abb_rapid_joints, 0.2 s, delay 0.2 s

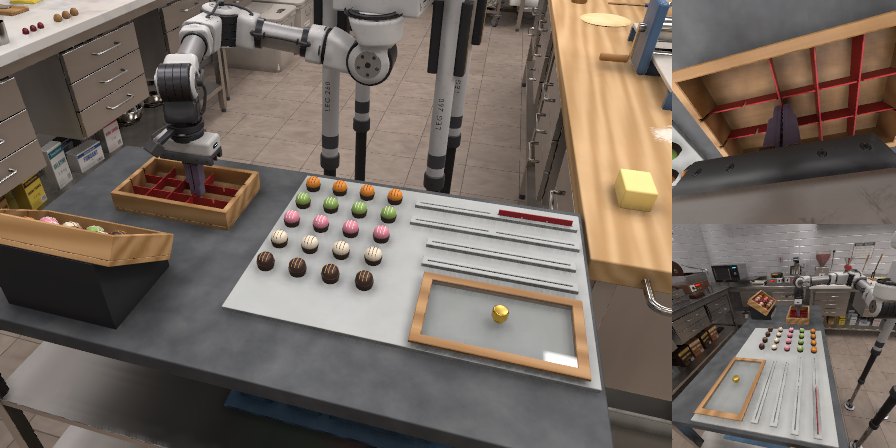R joints 82 99 -88 107 -80 90 20, 664 -224 32, -2 0 -100, 9 -100 0, 1. Torso joints 615. Base. Camera 1403 371 603, -75 -30 -59, -37 93 0
MoveAbsJ [81.6,99.4,-88.0,106.8,-80.3,90.1,20.0], vmax, fine, tool0;
g_MoveTo 1.0;
Set_torso [614.6];
Set_base [0.0,0.0,0.0];

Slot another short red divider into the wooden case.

g_MoveTo 13.0;
Set_base [-0.2,-0.2,0.0];
